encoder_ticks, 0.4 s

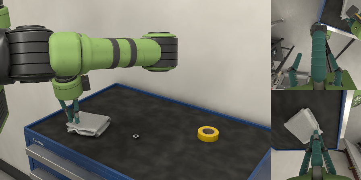R joints 68 68 -83 135 -115 87 3, 368 -255 1019, 14 -7 -99, -89 43 -16, 12. L joints 103 5 -82 90 -77 99 -93, 409 -61 1207, 0 0 -100, 0 -100 0, 102. Torso joints 861. Camera -570 -331 1517, 91 -11 -41, -13 -99 -2
2818,2821,1108,3583,743,3039,2086,12,3215,2106,1110,3072,1168,3169,986,102,861

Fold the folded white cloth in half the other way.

2773,2795,1077,3578,648,3017,2123,12,3215,2107,1110,3073,1168,3169,986,102,861
